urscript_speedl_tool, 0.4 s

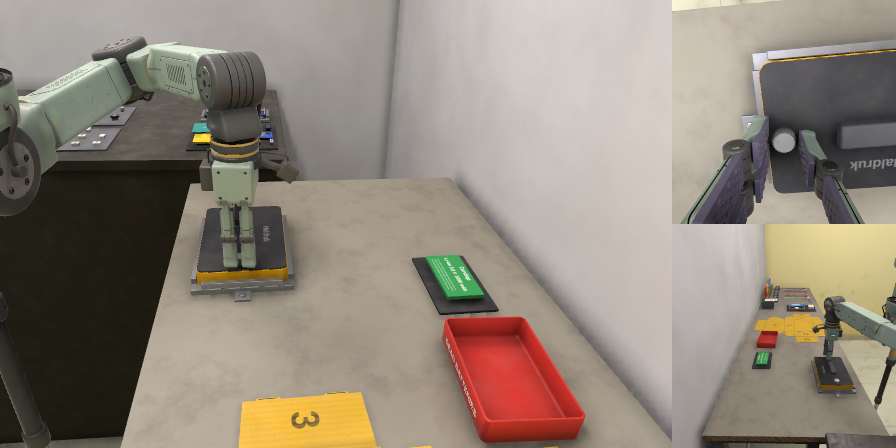R -127 396 652, 0 100 0, -5 0 100, 26. Base. Camera 459, 2 47 88, 100 -3 0

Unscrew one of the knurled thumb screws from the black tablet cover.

speedl(in_tool([0.000, 0.000, -0.001, 0.00, 0.00, 1.32]), a=5)
rq_move(223)
set_base([0.000, 0.000, 0.000])
